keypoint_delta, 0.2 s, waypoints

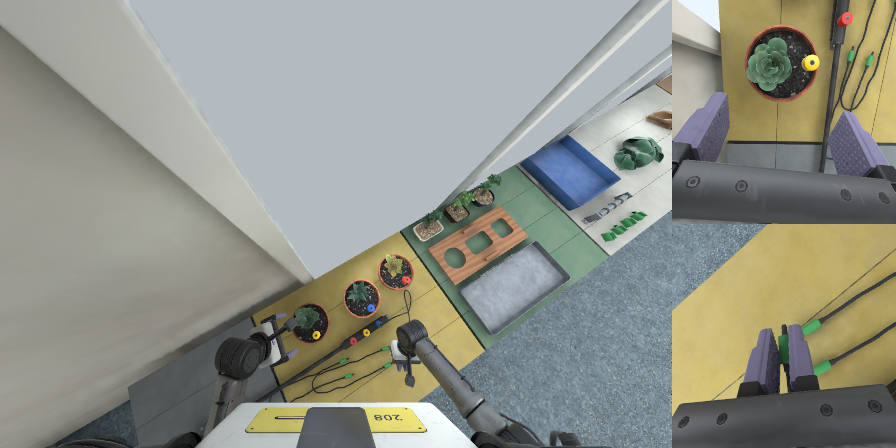R 235 930 -177, -4 78 -63, -100 -3 2, 12. L -150 730 -64, 38 91 17, 39 1 -92, 94. Base. Head 0 69. Camera 1022, 0 93 36, 100 0 0

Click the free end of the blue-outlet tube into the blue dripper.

R495443492488524536512524534 L500500500500500501500500501 B500500500
